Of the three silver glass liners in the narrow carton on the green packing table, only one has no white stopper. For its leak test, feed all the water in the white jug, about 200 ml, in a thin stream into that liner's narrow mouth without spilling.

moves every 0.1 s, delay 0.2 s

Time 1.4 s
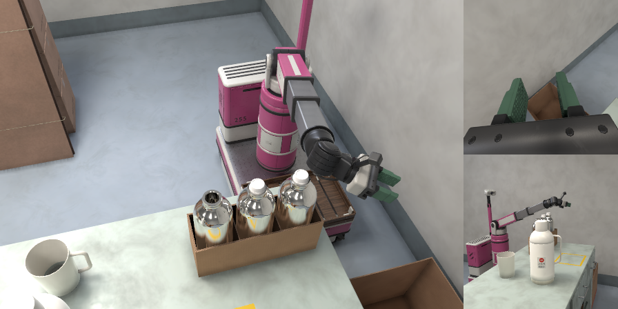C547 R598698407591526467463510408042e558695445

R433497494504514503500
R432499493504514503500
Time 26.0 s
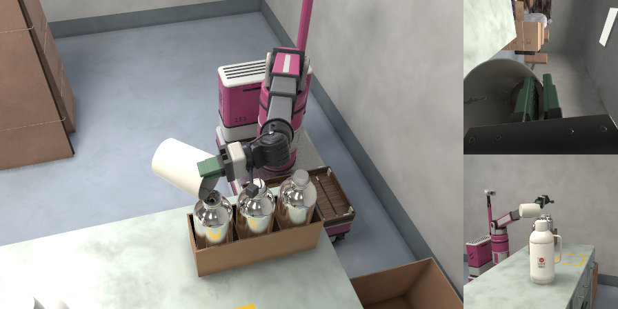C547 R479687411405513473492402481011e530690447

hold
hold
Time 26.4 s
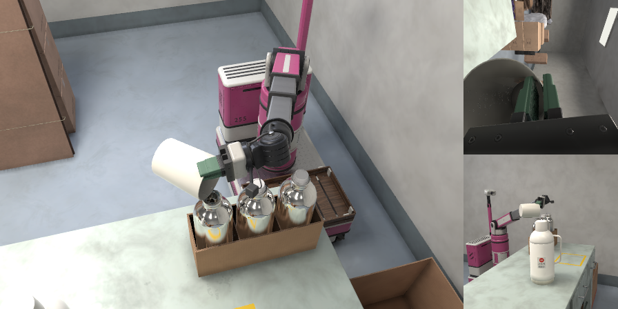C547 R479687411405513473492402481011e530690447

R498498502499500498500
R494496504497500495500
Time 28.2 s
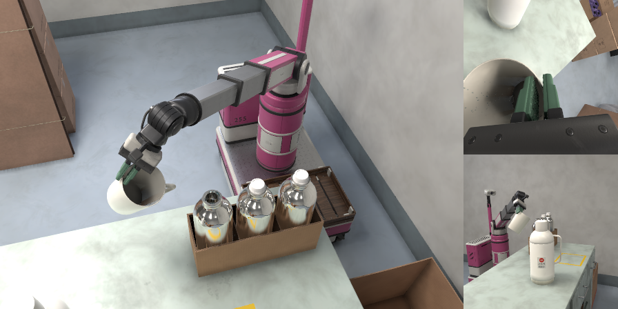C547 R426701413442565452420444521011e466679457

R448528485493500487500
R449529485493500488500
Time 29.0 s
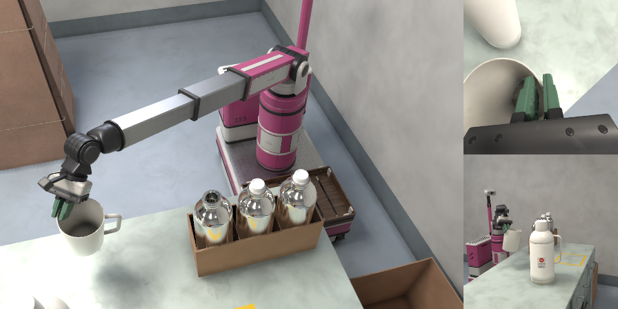C547 R383726401467571437406483529011e414698450

R461539486495500491500
R468539487496500493500
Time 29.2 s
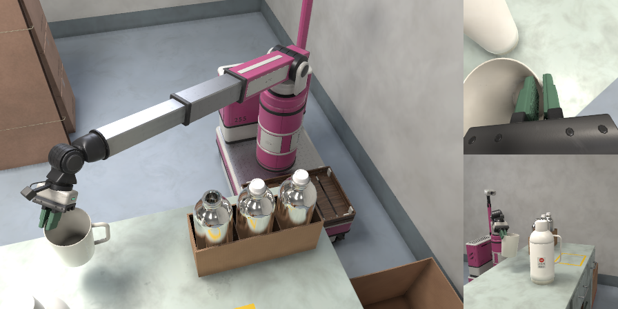C547 R373734398473570434405492530011e402706448

R473537489497500496500
R481534492
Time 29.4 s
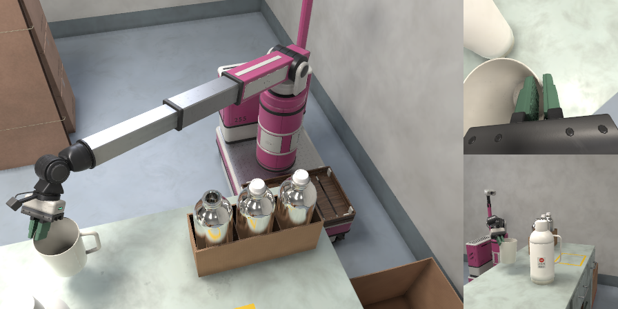C547 R363745394478569431405501530011e388718445

R488528494
R495521496
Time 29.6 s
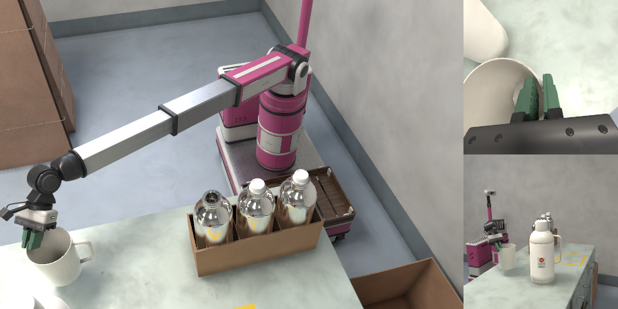C547 R357753392480568429405503530011e383725443

R498514498
R501507500
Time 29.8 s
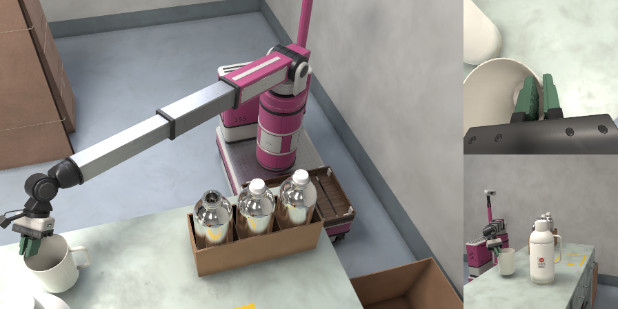C547 R355759391480568429405503530011e382730442

R501503500
hold
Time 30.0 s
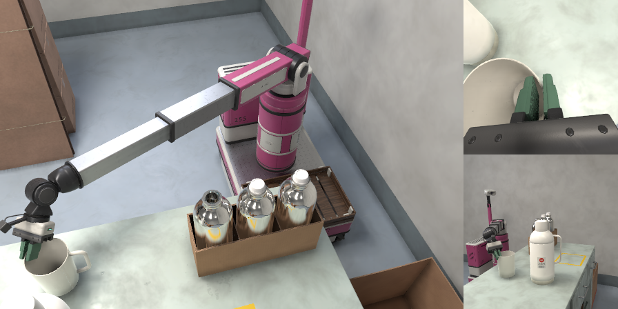C547 R354761390480568429405503530011e382731442

hold
R501500500500500500500
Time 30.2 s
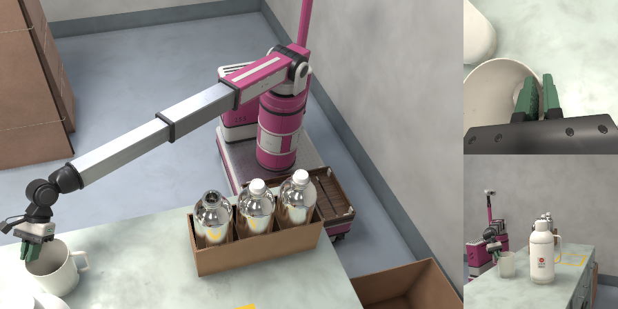C547 R354762390480568430405504530010e381732442

hold
hold
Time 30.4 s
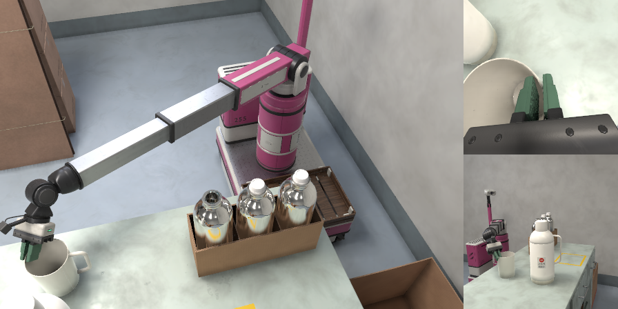C547 R354762390480568430405504530010e381732442

R501498500
hold
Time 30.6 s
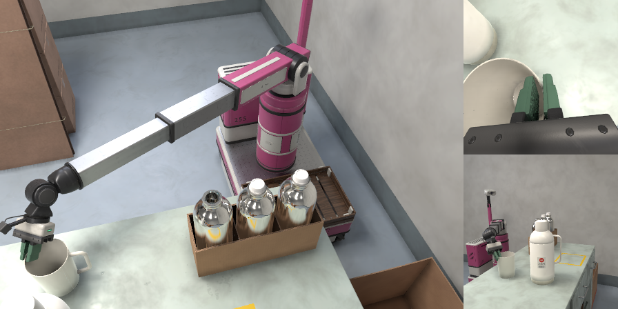C547 R354762390481568430405504530010e381732442

hold
hold
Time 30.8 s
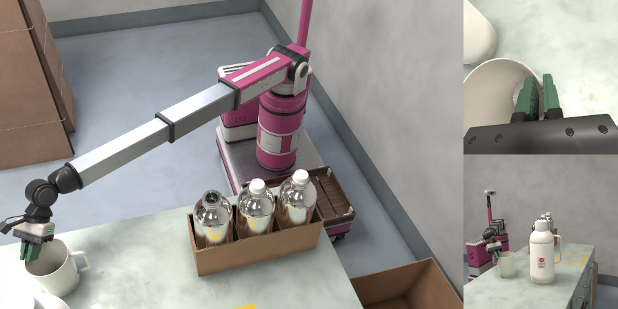C547 R354762390481568430405504530010e381732442

R501498500500500500531
hold
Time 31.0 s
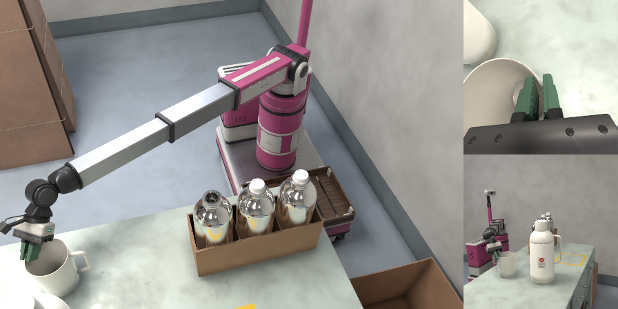C547 R354762390481568430405504530010e381732442

hold
hold
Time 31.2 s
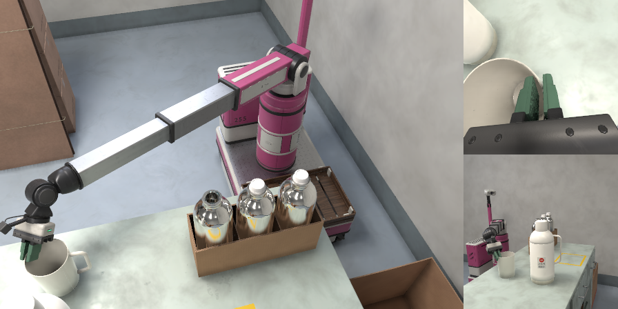C547 R354762390481568430405504530010e381732442

hold
hold
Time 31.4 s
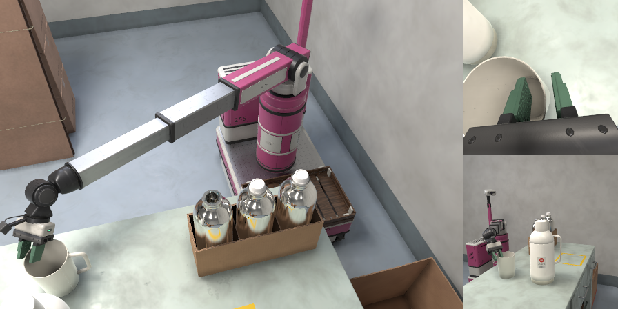C547 R354762390481568430405504530041e381732442

hold
R501496500
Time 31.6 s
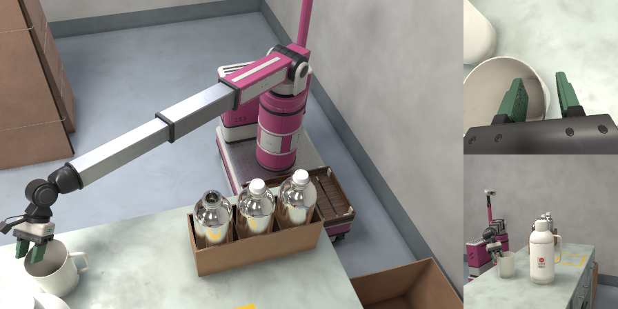C547 R354762390481568430405504530041e381732442

R502491500
R502479501
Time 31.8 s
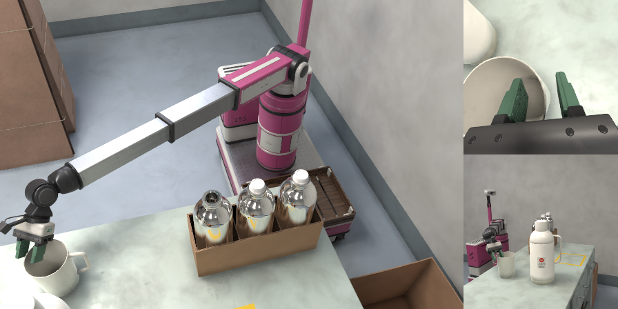C547 R354762390481568430405504530041e381732442

R502468503500500500540
R503460508500500500540
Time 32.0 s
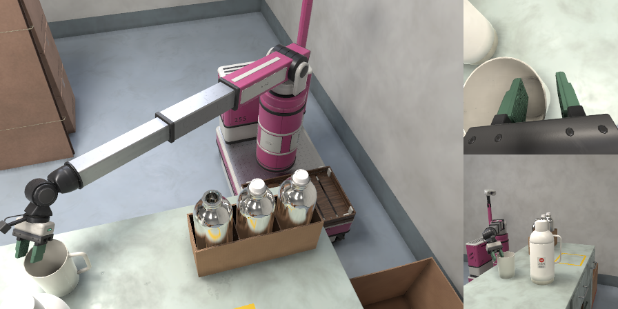C547 R355760390481568430405504530041e381729442

R504458512500500500540
R506459517500500500540
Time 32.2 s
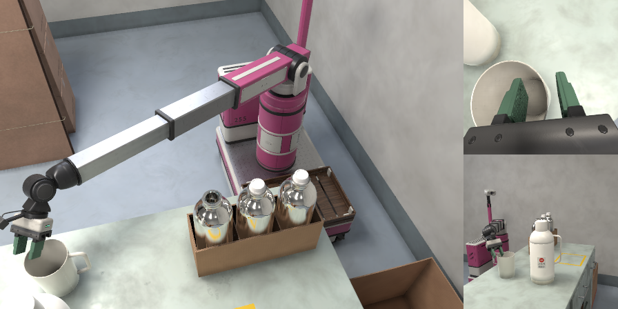C547 R355755391481568430405504530041e382725443

R507462520500500500523
R507467523
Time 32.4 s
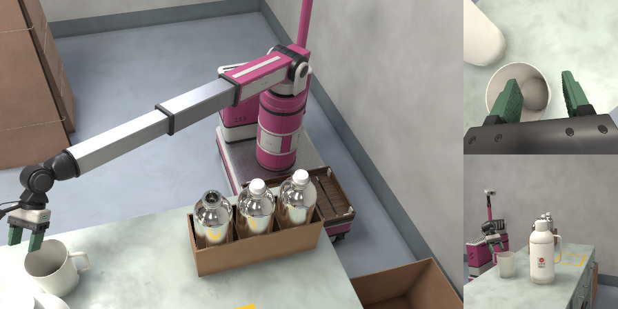C547 R356744394481568430405504530082e383714447

R507473523
R506483517
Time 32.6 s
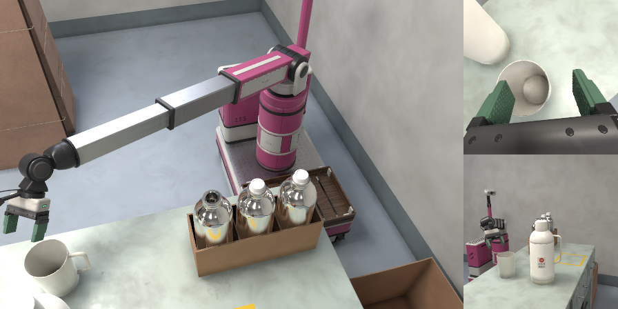C547 R357737399481568430405504530082e384708451

R504491509
R502496503
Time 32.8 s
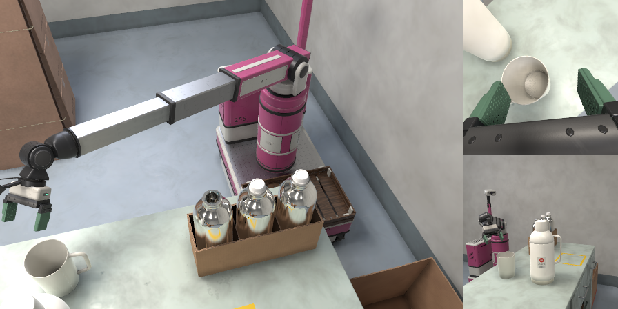C547 R358732403481568430405504530094e385704455

hold
hold
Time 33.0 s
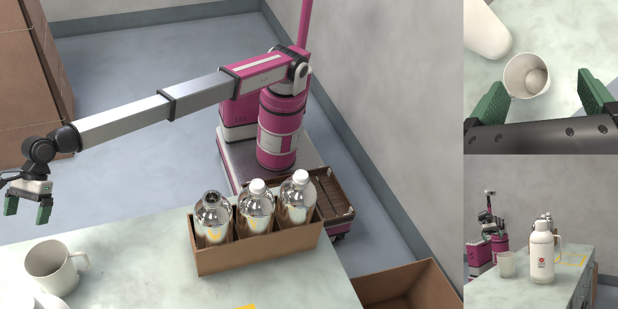C547 R359731405481568430405504530094e385704456

hold
hold
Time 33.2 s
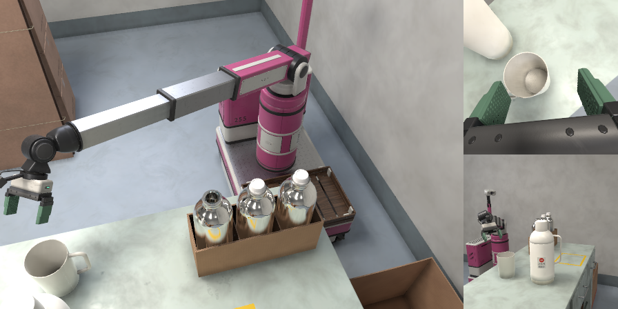C547 R359731405481568430405504530094e385704456

R502498499
hold
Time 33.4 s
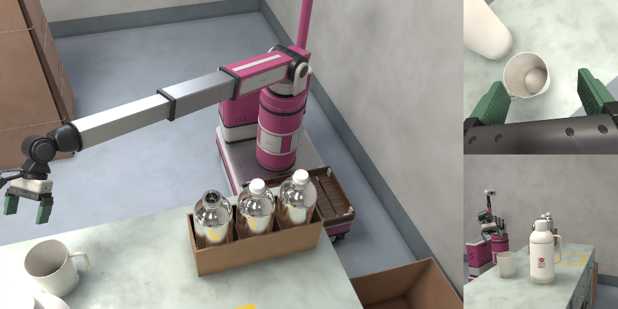C547 R358731405481568430405504530094e385704456

hold
R501498500
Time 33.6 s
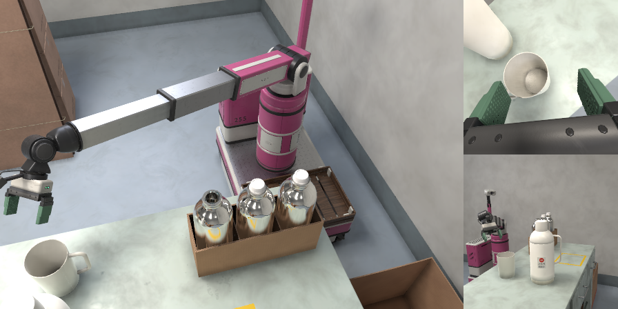C547 R359731405481568430405504530094e386704456

hold
hold
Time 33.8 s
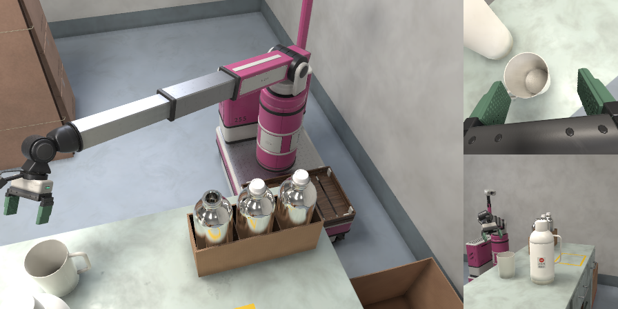C547 R359731405481568430405504530094e386704456

R501498500
hold
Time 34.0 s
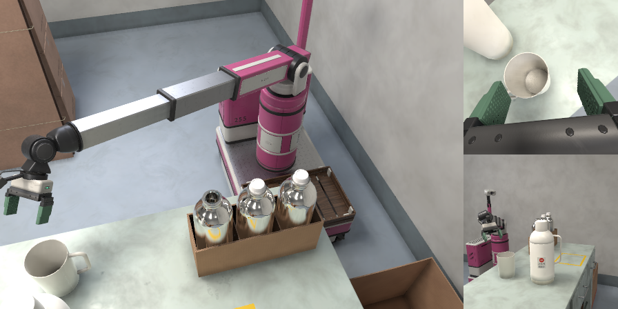C547 R359731405481568430405504530094e386704456

hold
hold
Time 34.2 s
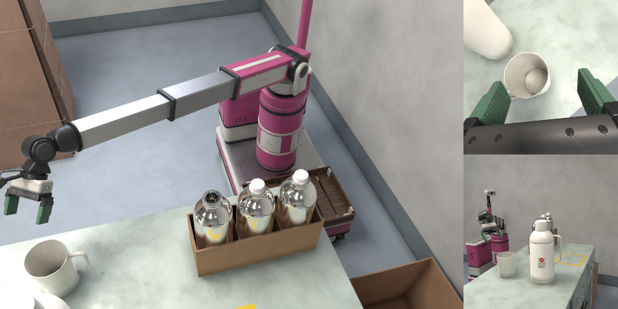C547 R359731405481568430405504530094e386704456

hold
hold
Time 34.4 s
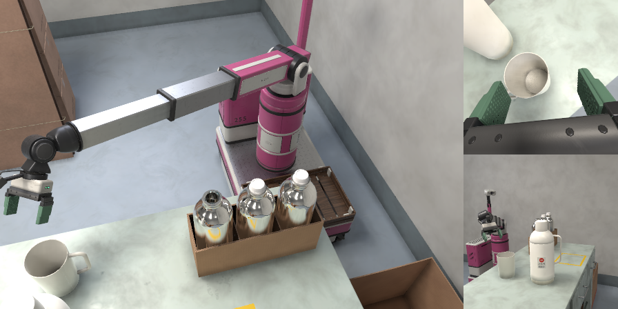C547 R359731405481568430405504530094e386704456

hold
hold
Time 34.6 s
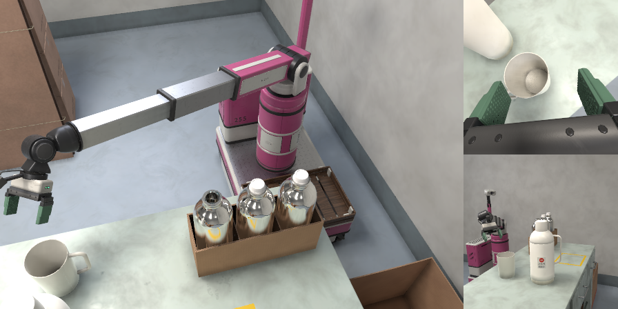C547 R359731405481568430405504530094e386704456

hold
hold
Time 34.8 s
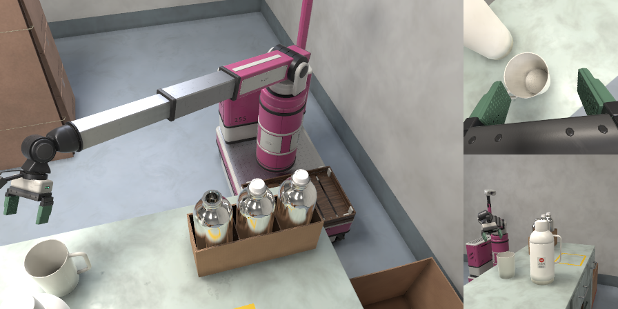C547 R359731405481568430405504530094e386704456

hold
hold
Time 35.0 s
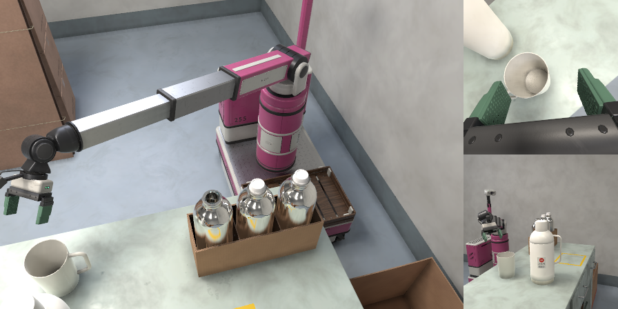C547 R359731405481568430405504530094e386704456

done
